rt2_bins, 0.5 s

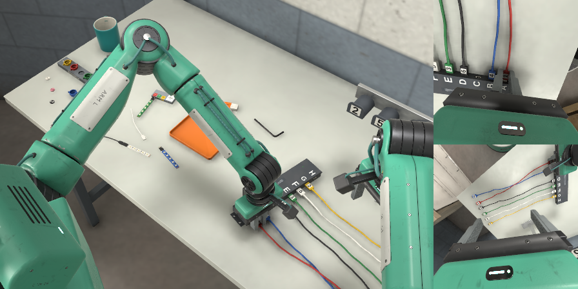R 646 -78 316, 0 0 -100, 0 100 0, 110. L 539 162 19, 0 -1 -100, -98 -19 0, 13. Camera 212 -392 1096, 24 59 -77, 91 -42 -4

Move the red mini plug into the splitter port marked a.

0 128 128 128 128 128 128 0 127 133 128 128 128 128 255
